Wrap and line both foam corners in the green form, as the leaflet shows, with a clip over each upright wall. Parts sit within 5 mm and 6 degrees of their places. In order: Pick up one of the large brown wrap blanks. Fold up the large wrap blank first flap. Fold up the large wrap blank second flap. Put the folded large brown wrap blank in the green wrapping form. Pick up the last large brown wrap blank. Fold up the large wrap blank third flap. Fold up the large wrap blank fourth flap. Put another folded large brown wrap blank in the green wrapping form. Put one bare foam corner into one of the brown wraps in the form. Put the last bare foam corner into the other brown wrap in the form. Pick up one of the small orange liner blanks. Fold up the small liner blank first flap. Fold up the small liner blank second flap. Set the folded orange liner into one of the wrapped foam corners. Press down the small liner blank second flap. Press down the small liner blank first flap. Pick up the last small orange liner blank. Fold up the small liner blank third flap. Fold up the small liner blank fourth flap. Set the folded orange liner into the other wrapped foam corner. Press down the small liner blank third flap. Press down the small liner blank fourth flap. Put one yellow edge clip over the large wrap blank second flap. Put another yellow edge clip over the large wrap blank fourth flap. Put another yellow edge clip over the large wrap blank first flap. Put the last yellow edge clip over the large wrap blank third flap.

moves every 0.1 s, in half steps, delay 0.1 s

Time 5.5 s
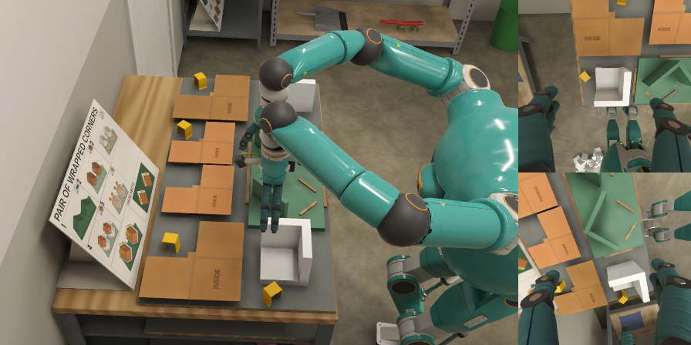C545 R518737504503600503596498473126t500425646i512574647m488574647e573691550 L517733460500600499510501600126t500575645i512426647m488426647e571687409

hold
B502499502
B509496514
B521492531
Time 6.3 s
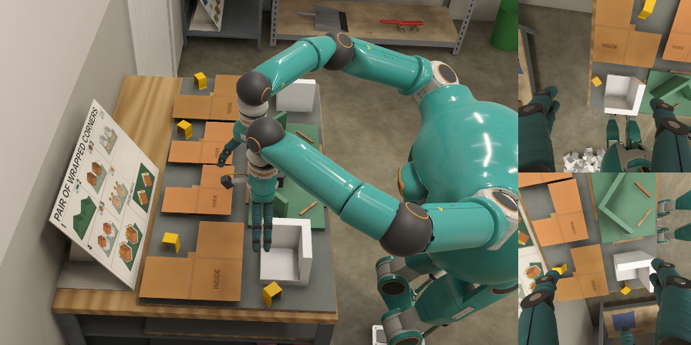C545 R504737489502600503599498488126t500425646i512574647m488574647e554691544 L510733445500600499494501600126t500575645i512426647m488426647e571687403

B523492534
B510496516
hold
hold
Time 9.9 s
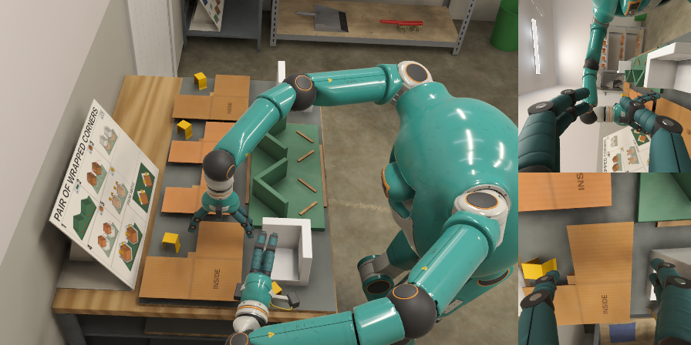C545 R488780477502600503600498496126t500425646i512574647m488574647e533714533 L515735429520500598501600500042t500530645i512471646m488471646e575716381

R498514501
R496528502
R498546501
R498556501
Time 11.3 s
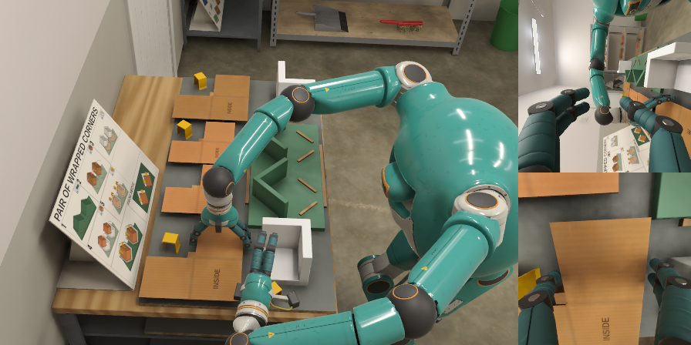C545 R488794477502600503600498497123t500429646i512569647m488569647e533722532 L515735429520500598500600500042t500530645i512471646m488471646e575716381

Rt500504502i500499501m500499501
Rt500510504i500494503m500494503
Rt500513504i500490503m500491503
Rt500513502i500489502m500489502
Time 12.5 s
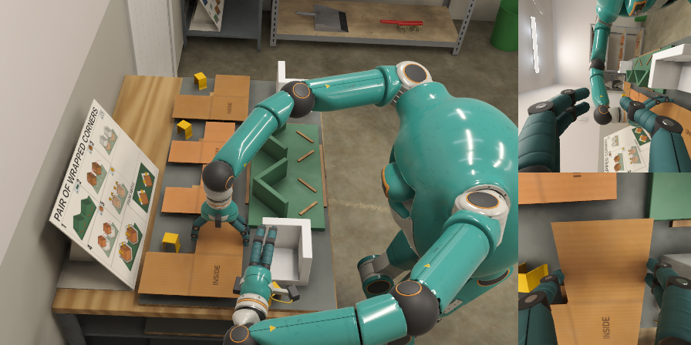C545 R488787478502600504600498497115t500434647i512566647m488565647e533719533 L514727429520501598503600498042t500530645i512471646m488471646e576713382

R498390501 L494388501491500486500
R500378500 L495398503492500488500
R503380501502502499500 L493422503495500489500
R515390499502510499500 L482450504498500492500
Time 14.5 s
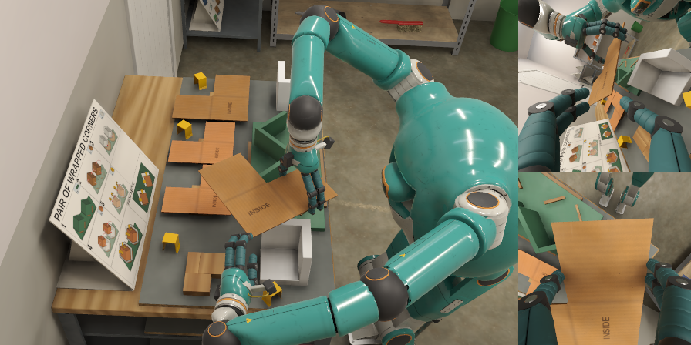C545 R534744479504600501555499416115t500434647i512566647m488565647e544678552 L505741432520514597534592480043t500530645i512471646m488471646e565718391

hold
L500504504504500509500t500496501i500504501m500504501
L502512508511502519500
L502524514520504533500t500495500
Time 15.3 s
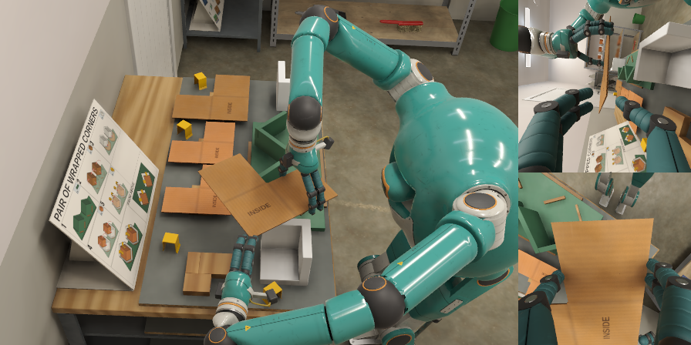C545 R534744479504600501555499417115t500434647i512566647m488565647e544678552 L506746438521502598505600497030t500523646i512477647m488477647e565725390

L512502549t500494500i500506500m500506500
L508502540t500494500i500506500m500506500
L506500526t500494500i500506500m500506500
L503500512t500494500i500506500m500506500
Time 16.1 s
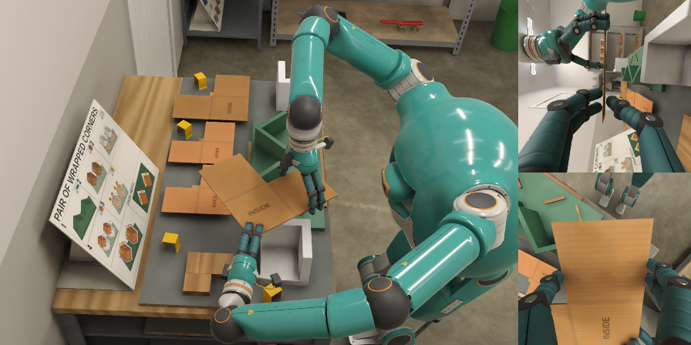C545 R534744479504600501555499417115t500434647i512566647m488565647e544678552 L509747449522500598500600500003t500510646i512490647m488490647e567722389

Lt500488493i500510495m500510495
Lt500476485i500519490m500519490
Lt500468477i500525485m500525485
Lt500470479m500524486
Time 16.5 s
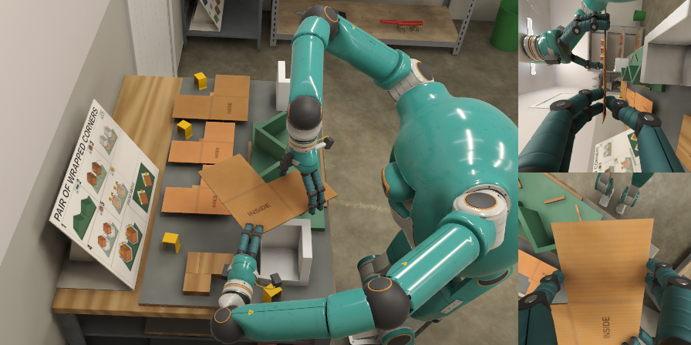C545 R534744479504600501555499417115t500434647i512566647m488565647e544678552 L509747449522500598500600500000t500507645i512493646m488493646e567722389

Lt500470479i500525486
Lt500470480
hold
Rt500510502i500493502m500492502
Rt500503501i500498501m500497501
R500496500t500499500i500501500m500501500
R502492499t500498500i500502500m500502500
R502486499t500497500i500503500m500503500
R500468500t500496500i500504500m500504500
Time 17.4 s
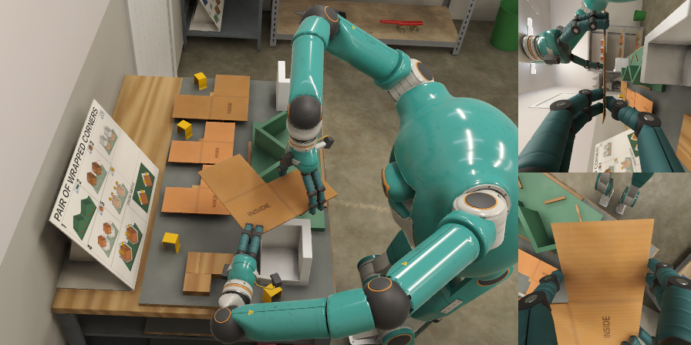C545 R535743479504600501555499417119t500432646i512567647m488567647e544678552 L509747449522500598500600500000t500507644i512493646m488493646e567722389

R498452501t500495500m500504500
R500454500i500502500m500503500
R500468500i500501500
R500484500t500499500i500501500
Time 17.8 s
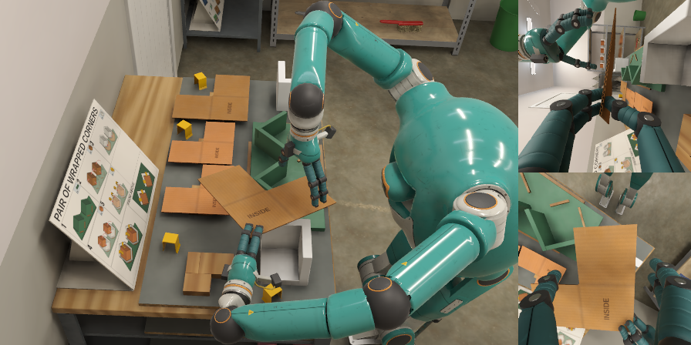C545 R535734479504600501555498417126t500427646i512572647m488572647e546675552 L509747449522500598500600500000t500506644i512493646m488493646e567722389

Rt500500499
Rt500500499
hold
R500500500499498503500t500503500i500497500m500497500
R503500501500490504500t500512500i500489500m500489500
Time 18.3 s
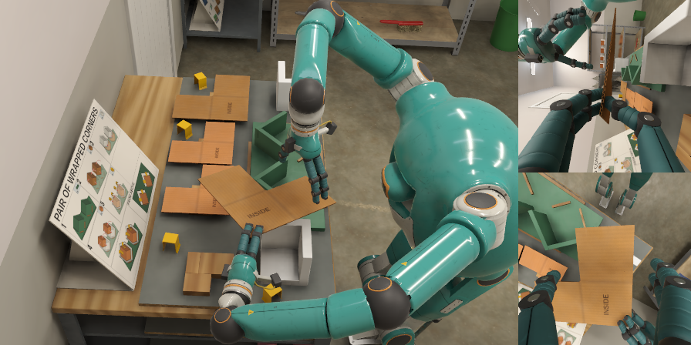C545 R535732479504600501555499417126t500426646i512573647m488573647e546674552 L509747449522500598500600500000t500506644i512493646m488493646e567722389

R507498501502476510500t500512500
R514498502502456519500t500510499i500490499m500490499
R520498504503440525500t500507499i500491499m500491499 L500500500
R520498506505432529500t500505500i500490500m500490500
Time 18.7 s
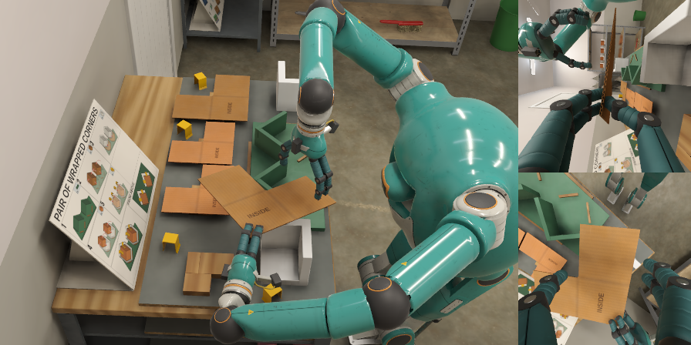C545 R536732480495600502570504429106t500438646i512562647m488561647e547673552 L508747449522500598500600500000t500506644i512493646m488493646e567722389

R522500505506428531500t500505500i500496500m500496500e516480519
R521500508504426531500t500506500i500495500m500495500
R523500507505426533500t500498501
R521500508506428531500t500499500e498502532
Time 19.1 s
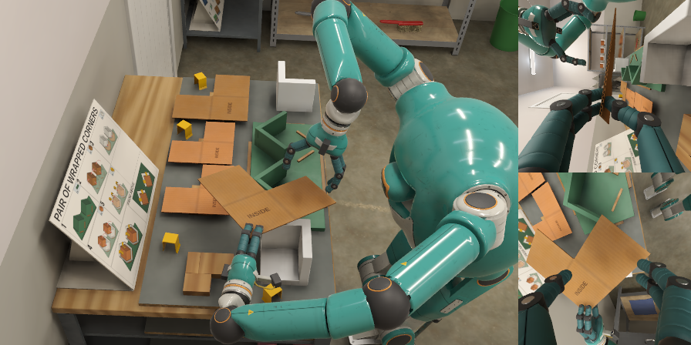C545 R540732481472596496593526475092t500445645i512554647m488554647e550669557 L509747449522500598500600500000t500506644i512493646m488493646e567722389

R521500508506428531500t500502500m500499500e484518536
R520506508504430531500i500497500m500497500
R519516507503434530500t500510500i500492500m500493500
R517544503500454524500t500502500i500498500m500499500
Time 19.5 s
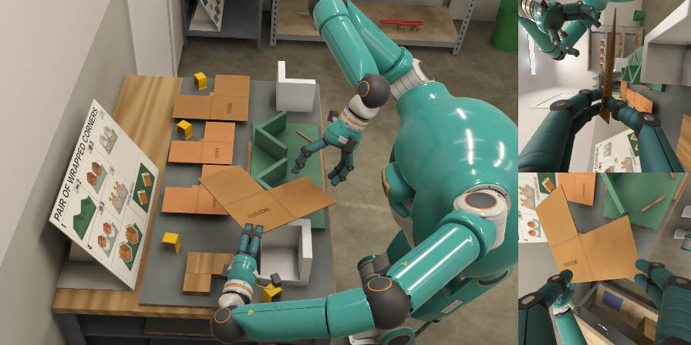C545 R544732482456587480584548526088t500446646i512551647m488551647e548671564 L508747449522500598500600500000t500506644i512493646m488493646e567722389

R513570498497476517500i500502500m500502500
R504570494496490511500
R493554490496498506500
R482530486497502504500e491510482 Lt500471481i500526485m500525486
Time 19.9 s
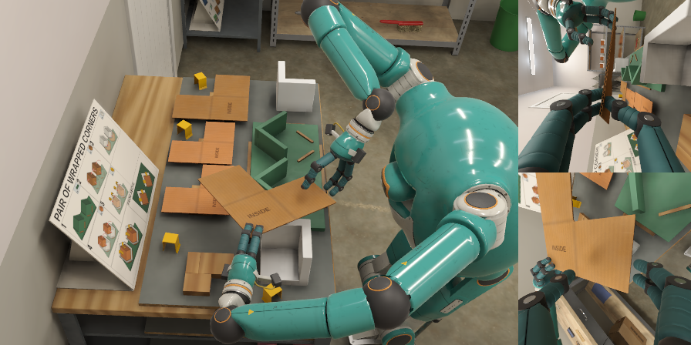C545 R546746481449580467567560544085t500448646i512550647m488550647e543678563 L508747449522500598500600500000t500506644i512493646m488493646e567722389

R477506484e498504490
R484484490501500497500e502498504
R489470496504500494500
R488446499505500491500
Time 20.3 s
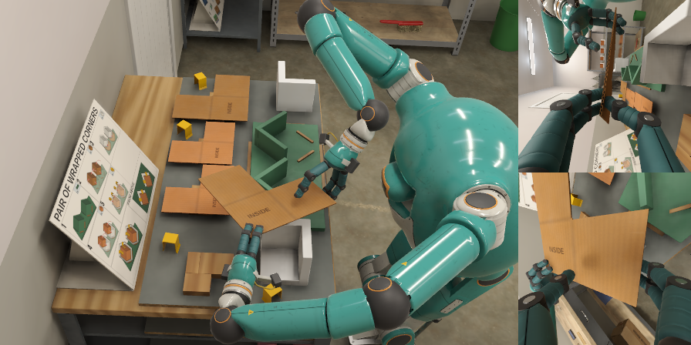C545 R543747479449580467567561543086t500448646i512551647m488551647e543678563 L509747449522500598500600500000t500506644i512493646m488493646e567722389

R486430498507500488500
R479426492509500487500
R472428482510500484500
R463434473512500483500
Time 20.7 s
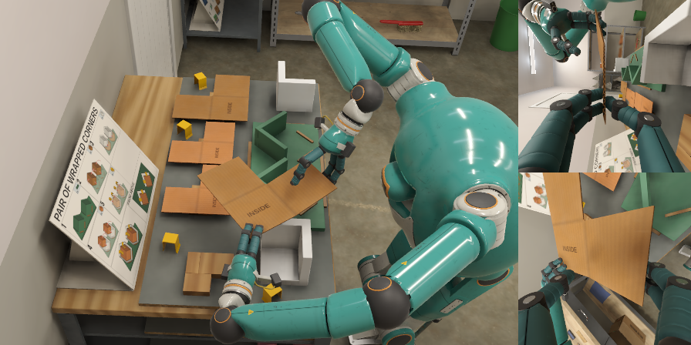C545 R539733478456585472572552546087t500448646i512552647m488551647e546675566 L509747449522500598500600500000t500507644i512493646m488494646e567722389

R457442470512500483500i500499500 Lm500523487
R448452465513500481500
R437464461513502481500
R431480457513502481500i500499500m500498500
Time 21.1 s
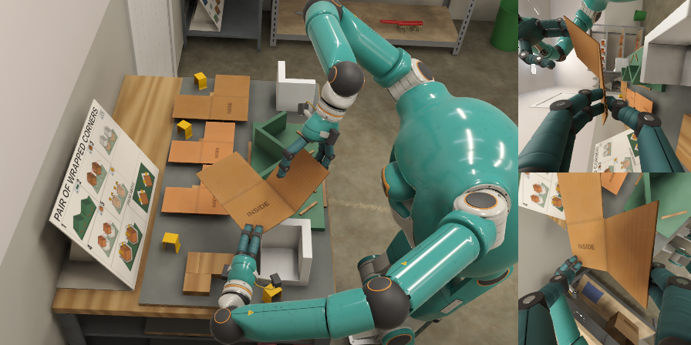C545 R531720472469593480578537550087t500448646i512552646m488552646e546675557 L508747449522500598501600500000t500507645i512493646m488495646e567722389

R431492457512500483500
R431502457508500489500i500498500
R433510457502502495500
R436522459500502500500
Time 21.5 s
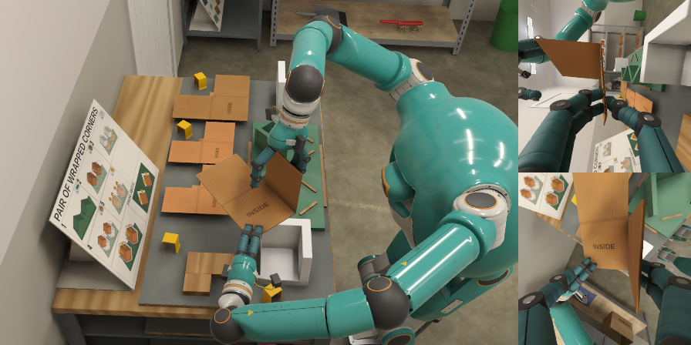C545 R517718463482598489582521553087t500448646i512551646m488552646e545679539 L508747449522500598501600500000t500507645i512493646m488495646e567722389

R441532464
R445544468m500498501
R453552471i500500501
R467544478i500501500
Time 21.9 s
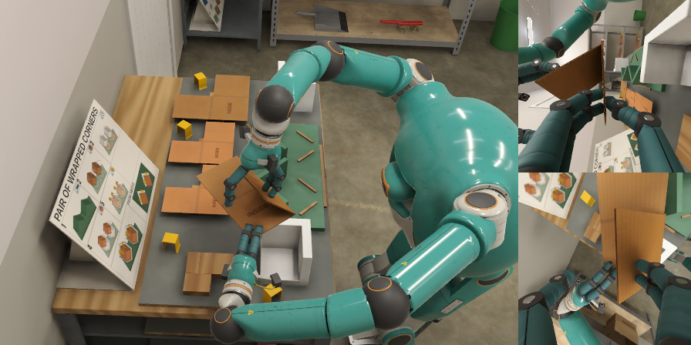C545 R504725455483598489583520553086t500448646i512551646m488552646e546687525 L509747449522500598500600500000t500507645i512493646m488494646e567722389

R478530486i500501500m500497500
R490514494
R499504498
R507488506
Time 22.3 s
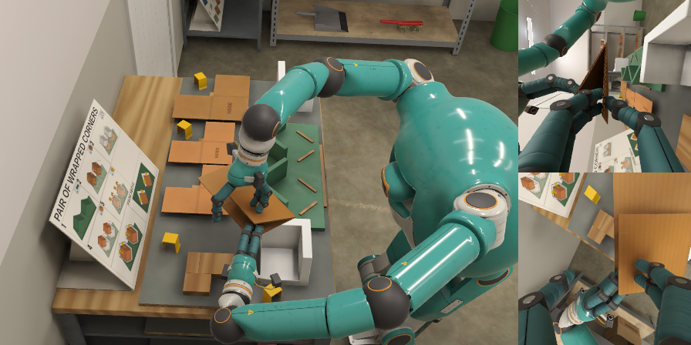C545 R498732451483598489583521552086t500448646i512551647m488550647e546693520 L509747449522500598500600500000t500507645i512493646m488494646e567722389

R516474510500500500500
R528458518
R541448525m500501500
R551450533
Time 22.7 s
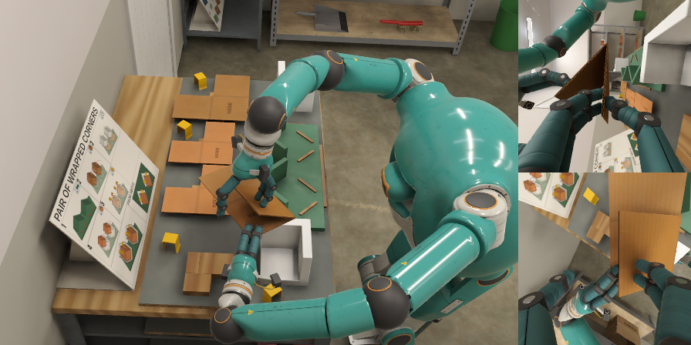C545 R502727454482598489582521553085t500448646i512551647m488549647e546689524 L508747449522500598500600500000t500507645i512493646m488494646e567722389

R556462540e499458563
R542476542m500501500e499468563
R521486545
R490492558
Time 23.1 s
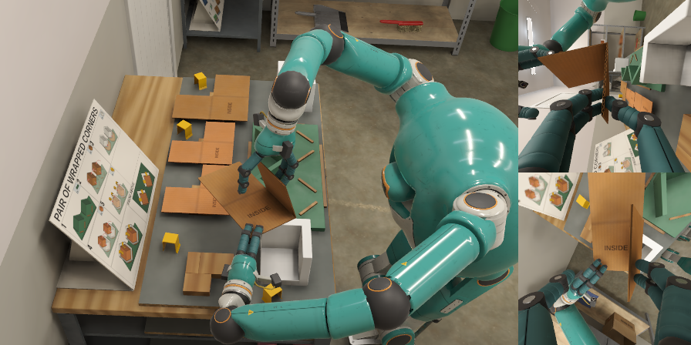C545 R513718462482598489582521553086t500448646i512551647m488550647e546680537 L509747449522500598500600500000t500507645i512493646m488494646e567723389

R462500573e488496563
R446500583e489500565
R449498579e489504561
R462500560
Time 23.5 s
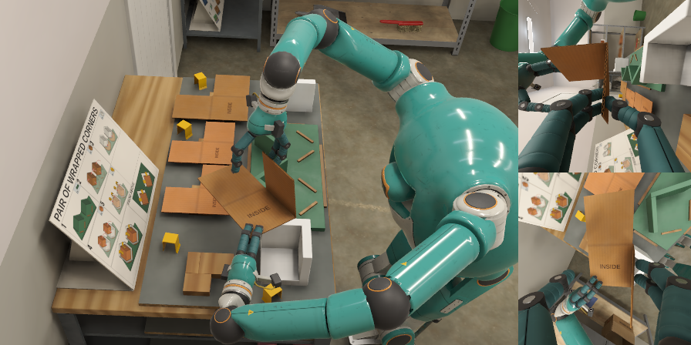C545 R507717477482598489582521553086t500448646i512551647m488551647e543679550 L508747449522500598500600500000t500507645i512493646m488494646e567722389

R477500535
R488502517
hold
hold
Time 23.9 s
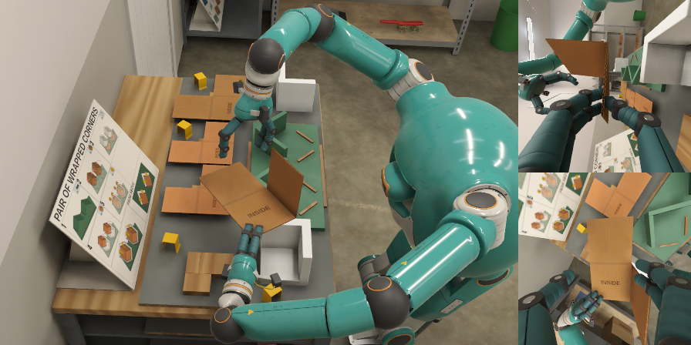C545 R501717486483598489582521553086t500448646i512551647m488551647e542680557 L509747449522500598500600500000t500507645i512493646m488494646e567722389

hold
hold
hold
R500500500499502498500t500501500i500499500m500499500
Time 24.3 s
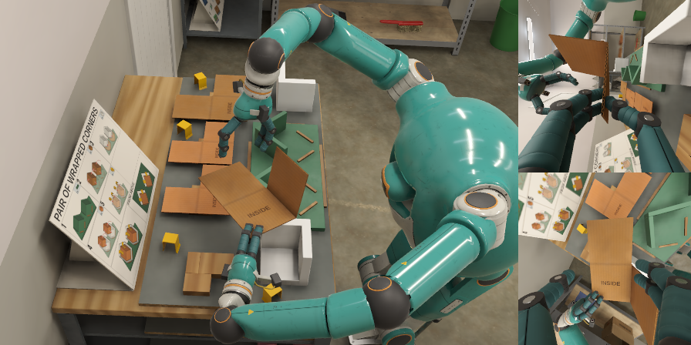C545 R501717486482598489582521553086t500448646i512551647m488551647e542680557 L509747449522500598500600500000t500507645i512493646m488494646e567722389

R500504504497510495500t500509500i500491500m500491500 L504500503
R500510513495520489500t500512500i500488500m500488500 L508500507
R498520528490538478500i500488500m500488500 L514502515
R497528541485556469500t500506500i500488500m500488500 L521504521
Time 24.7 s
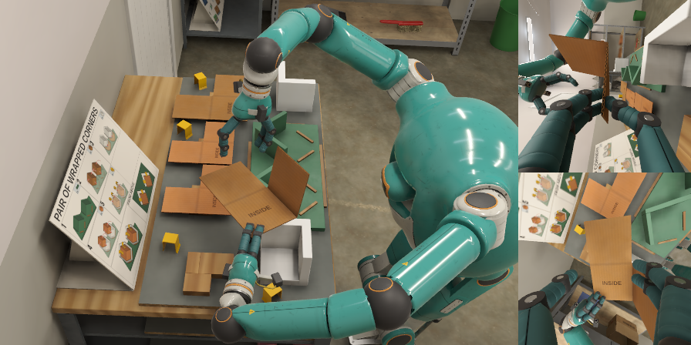C545 R501719488487598488589517542070t500456646i512543647m488543647e541682560 L510747450522500598500600500000t500507645i512493646m488494646e568721388

R502530550484566466500t500504500i500495500m500495500 L526504527
R509532556483568464500t500503500i500495500m500495500 L533502533
R510534559483568464500t500504500i500496500m500496500 L537504536
R511534561483568464500t500505500e506524583 L537504536
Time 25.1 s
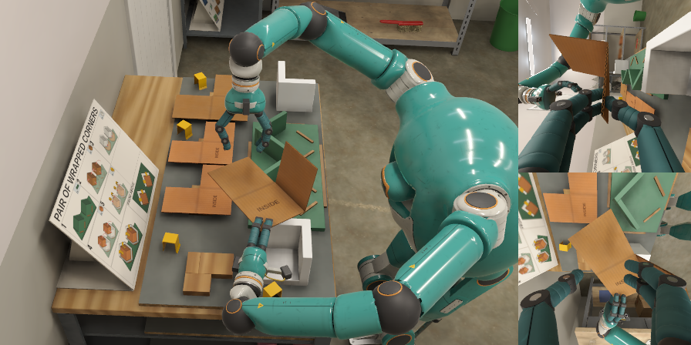C545 R502725497503598479600497500058t500461646i512536647m488535647e539686570 L515748455522500598500600500000t500507645i512493646m488494646e571720385

R510534559482568462500t500502500i500499500m500499500e516522585 L537504536e517484490
R510534559482568462500t500504499i500497499m500496499 L536504534
R506536555482566462500t500502500i500499500m500499500 L532502529
R503546547483562464500t500505499i500496499m500496499 L525504524
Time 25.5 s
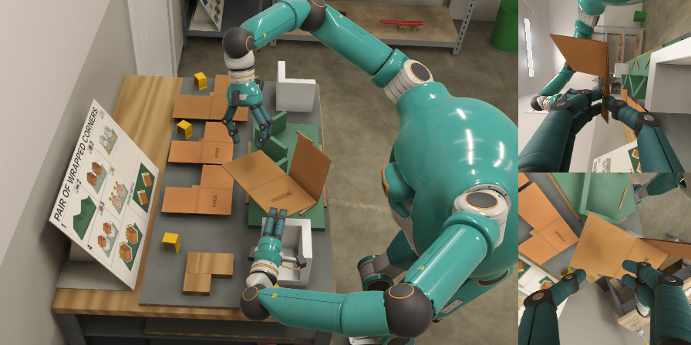C545 R504732510514591462582468453051t500465646i512533647m488532647e542691589 L523749463522500598500600500000t500507645i512493646m488494646e574717382

R498564534483542468500t500501500i500500501m500501500 L516502515
R498580519483522477500 L509502509
R502574504485508487500 L504502505
R506552490490500494500i500501500
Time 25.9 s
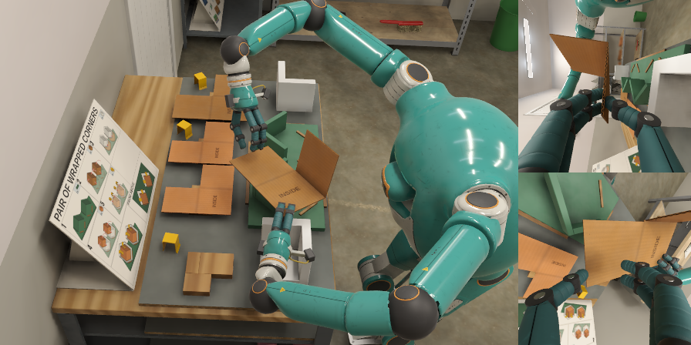C545 R505745517519581445553444436046t500468645i512531647m488531646e546700602 L527749467522500598500600500000t500507645i512493646m488494646e576717381

R511526481494498496500
R515504475
R512486483504500503500
R506470490510502506500
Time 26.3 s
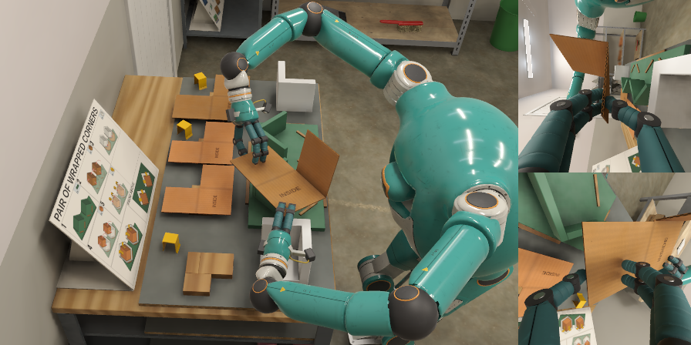C545 R507752514522577440551439439048t500467645i512532647m488532646e545704603 L528749467522500598500600500000t500507645i512493646m488494646e576717381

R506448493515504508500e508454485
R508430489519504513500
R514424478522504514500
R519428469523504516500
